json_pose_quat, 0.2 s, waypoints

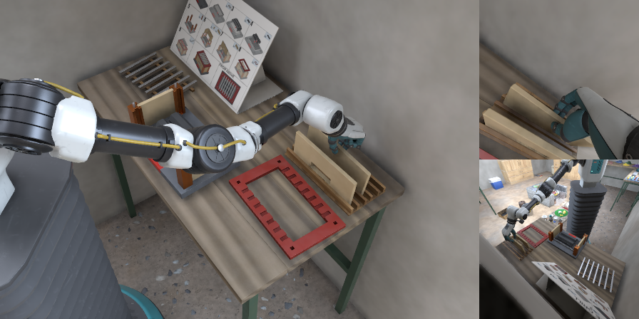R 437 -723 107, 0 0 -100, 71 -70 0, 8, tips 15 35 124, 24 58 125, 6 57 126, -10 40 62, -21 40 56. Base. Camera -472 -601 1071, 65 11 -76, 16 -99 0
{"arm": {"position": [0.437, -0.723, 0.107], "rotation": [0.002, -0.922, -0.386, 0.000], "gripper": 0.008, "thumb": [0.015, 0.035, 0.124], "index": [0.024, 0.058, 0.125], "middle": [0.006, 0.057, 0.126], "ring": [-0.010, 0.040, 0.062], "little": [-0.021, 0.040, 0.056]}, "base": [0.000, 0.000, 0.000]}

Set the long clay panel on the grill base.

{"arm": {"position": [0.437, -0.719, 0.149], "rotation": [0.002, -0.923, -0.386, -0.001], "gripper": 0.000, "thumb": [0.016, 0.045, 0.120], "index": [0.023, 0.054, 0.124], "middle": [0.006, 0.052, 0.123], "ring": [-0.010, 0.040, 0.059], "little": [-0.021, 0.040, 0.054]}}
